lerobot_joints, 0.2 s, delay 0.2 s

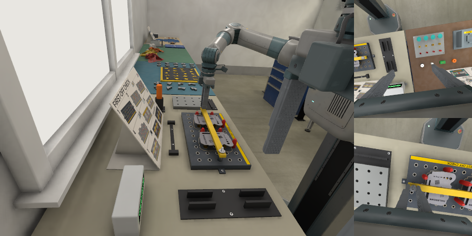R joints 109 56 -116 120 -86 76 -120, 515 -311 63, -1 -1 -100, 0 100 -1, 23. L joints 123 58 -101 92 108 -107 35, 570 430 313, 0 0 -100, 0 100 0, 128. Torso joints 688. Base. Camera 746 581 485, -9 -87 -49, -100 7 6
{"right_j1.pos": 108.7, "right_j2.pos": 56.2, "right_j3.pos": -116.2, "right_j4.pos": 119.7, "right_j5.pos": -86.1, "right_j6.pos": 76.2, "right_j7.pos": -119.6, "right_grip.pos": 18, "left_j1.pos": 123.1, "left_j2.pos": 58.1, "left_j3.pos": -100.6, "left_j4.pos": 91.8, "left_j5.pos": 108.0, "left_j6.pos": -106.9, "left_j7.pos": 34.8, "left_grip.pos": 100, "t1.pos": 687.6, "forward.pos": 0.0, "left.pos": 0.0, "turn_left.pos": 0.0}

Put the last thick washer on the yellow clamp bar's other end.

{"right_j1.pos": 107.7, "right_j2.pos": 56.1, "right_j3.pos": -116.4, "right_j4.pos": 119.7, "right_j5.pos": -87.1, "right_j6.pos": 75.4, "right_j7.pos": -119.3, "right_grip.pos": 0, "left_j1.pos": 123.1, "left_j2.pos": 58.1, "left_j3.pos": -100.7, "left_j4.pos": 91.8, "left_j5.pos": 108.0, "left_j6.pos": -106.9, "left_j7.pos": 34.8, "left_grip.pos": 100, "t1.pos": 687.6, "forward.pos": 0.0, "left.pos": 0.0, "turn_left.pos": 0.0}
